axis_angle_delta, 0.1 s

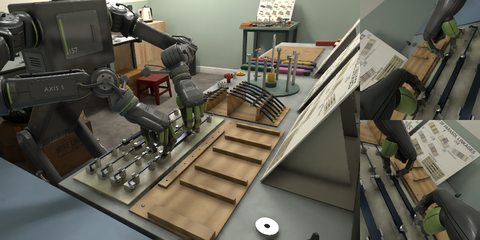R 521 -140 44, 4 3 -100, 86 50 5, 15, tips 15 32 125, 23 62 125, 6 61 125, -10 41 61, -22 40 56. L 521 9 44, 4 -2 -100, -87 49 -5, 13, tips 15 -33 124, 24 -61 126, 7 -62 126, -10 -42 59, -22 -40 54. Base. Camera 934 -618 420, -52 74 -43, 83 56 -6

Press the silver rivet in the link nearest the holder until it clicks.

right position: 0.1 -0.1 1.3; rotation: -0.47 0.88 0.00 1.8; gripper: 1.5; thumb: 0.0 0.0 0.0; index: 0.0 0.1 0.0; middle: 0.0 0.0 0.0; ring: 0.0 -0.2 0.3; little: 0.1 -0.2 0.2
left position: 0.1 0.1 1.3; rotation: 0.45 0.89 0.00 2.1; gripper: 1.4; thumb: 0.0 0.1 0.0; index: 0.0 0.0 0.0; middle: 0.0 0.0 0.0; ring: 0.0 0.0 0.3; little: 0.1 0.1 0.3
base: 0.0 0.0 0.0
